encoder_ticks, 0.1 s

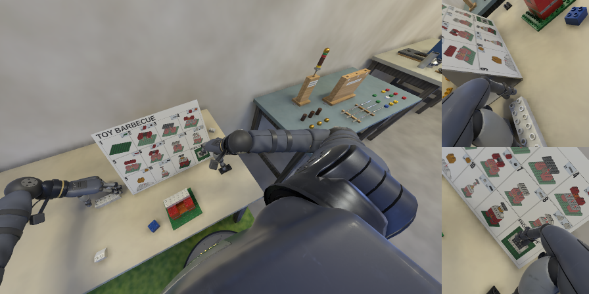R joints 13 63 -39 137 28 -69 49, 398 -219 124, 0 0 -100, 97 23 0, 96, tips 15 -13 123, 24 106 124, 6 107 125, -10 40 66, -22 39 60. L joints 49 33 -50 58 92 -79 -88, 567 227 38, 0 0 -100, 12 99 0, 96, tips 15 12 123, 24 -104 125, 7 -106 126, -10 -40 66, -22 -39 59. Torso joints 700. Base. Head -37 53. Camera 110 -44 663, 48 -36 -80, -60 -80 0
2194,2761,1609,3610,2362,1267,2607,96,15,-13,123,24,106,124,6,107,125,-10,40,66,-22,39,60,2604,2423,1475,2704,3093,1145,1047,96,15,12,123,24,-104,125,7,-106,126,-10,-40,66,-22,-39,59,700,0,0,2048,1631,2652

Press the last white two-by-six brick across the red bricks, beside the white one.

2193,2761,1609,3610,2362,1267,2607,96,15,-13,123,23,107,124,6,107,125,-10,40,66,-21,39,60,2599,2413,1475,2682,3089,1153,1029,96,15,12,124,24,-105,125,7,-106,126,-10,-40,66,-21,-39,59,700,0,0,2048,1632,2651
